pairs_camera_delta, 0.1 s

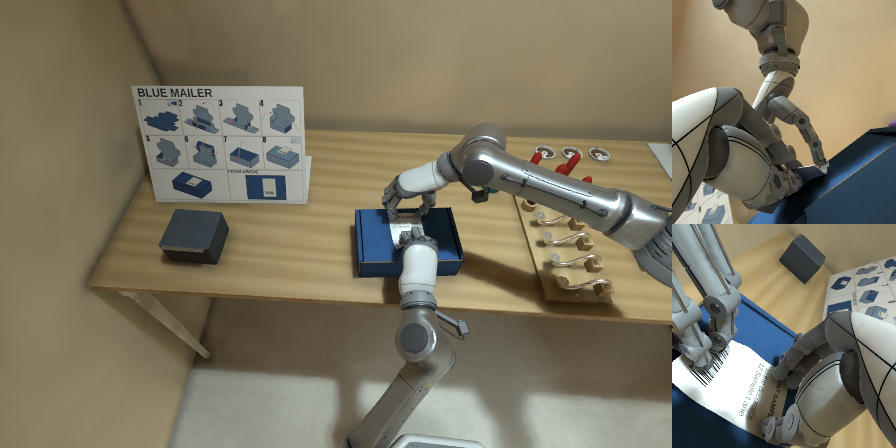R 167 -25 819, -1 55 84, -100 -5 2, 39, tips 14 23 135, 25 78 135, 6 78 135, -12 79 132. L 173 40 759, 0 -32 95, -7 94 32, 0, tips 17 -42 134, 25 -54 135, 6 -54 135, -11 -49 130. Base. Camera 743, -1 -59 -81

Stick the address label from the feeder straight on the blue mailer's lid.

R: position x=+0 y=+7 z=+6 rotation rx=+0.1 ry=+0.0 rz=+0.0 grip=-1 thumb thumb_x=+0 thumb_y=+0 thumb_z=+0 index index_x=+0 index_y=+0 index_z=+0 middle middle_x=+0 middle_y=+0 middle_z=+0 | L: position x=+0 y=+0 z=+0 thumb thumb_x=-1 thumb_y=-13 thumb_z=-5 index index_x=-2 index_y=+9 index_z=-3 middle middle_x=+0 middle_y=+3 middle_z=-2 ring ring_x=+0 ring_y=+1 ring_z=+0 | base forward=+0 left=+0 turn_left=+0.0
